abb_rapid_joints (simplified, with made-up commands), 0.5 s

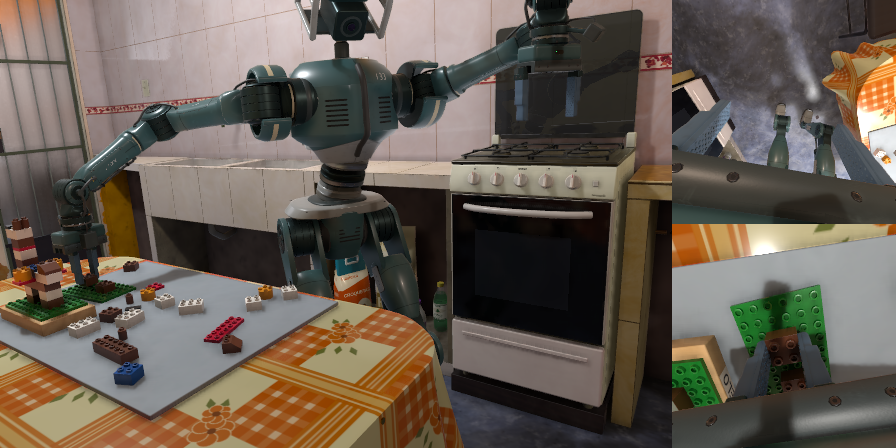R joints 95 137 -122 81 -89 61 -95, -33 -679 45, 0 0 -100, -63 78 0, 30. L joints 116 37 -101 81 -71 98 -137, 515 213 374, 0 0 -100, 0 -100 0, 110. Torso joints 392. Base. Camera 1267 -522 411, -91 35 -23, 37 93 -6
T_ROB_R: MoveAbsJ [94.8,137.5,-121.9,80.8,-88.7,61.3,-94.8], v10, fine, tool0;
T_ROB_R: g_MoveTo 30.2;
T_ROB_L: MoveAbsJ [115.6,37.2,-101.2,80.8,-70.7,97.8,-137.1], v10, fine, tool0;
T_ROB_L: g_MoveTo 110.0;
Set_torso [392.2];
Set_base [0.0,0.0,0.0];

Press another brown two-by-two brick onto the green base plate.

T_ROB_R: MoveAbsJ [96.6,137.4,-123.0,79.8,-89.6,61.4,-95.0], v20, fine, tool0;
T_ROB_R: g_MoveTo 0.0;
